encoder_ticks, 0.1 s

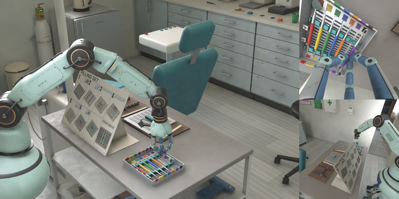R joints 38 45 80 6 49 -40, 469 -367 64, 4 0 -100, 100 -3 4, 3, tips 0 -11 146, 7 6 145, -7 6 144. Torso joints 305. Base. Camera -466 -1467 1015, 56 70 -44, 77 -63 -3
2480,2560,2962,2120,2600,1591,3,0,-11,146,7,6,145,-7,6,144,305,0,0,2048

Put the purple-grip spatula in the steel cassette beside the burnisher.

2485,2578,2953,2108,2599,1594,0,0,-8,144,5,3,143,-4,3,142,305,0,0,2048
